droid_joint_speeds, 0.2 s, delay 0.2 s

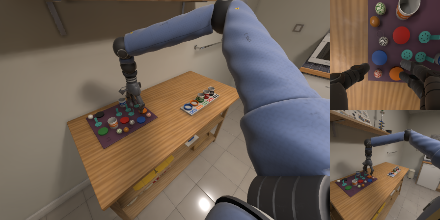R joints 114 28 -118 100 -71 18 142, 789 -135 121, -1 -1 -100, 95 30 -1, 69, tips 0 -47 177, 15 45 178, -15 45 178. Torso joints 622. Base. Head -24 40. Camera 135 -40 627, 70 -31 -64, -41 -91 0

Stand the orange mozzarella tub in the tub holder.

[-0.06, -0.34, 0.10, -0.16, 0.01, 0.05, 0.21, 0.54, 0.000, 0.000, 0.000, 0.000, 0.000, 0.000, 0.000, 0.000, 0.000, -0.004, 0.000, 0.000, 0.00, 0.00, 0.00]
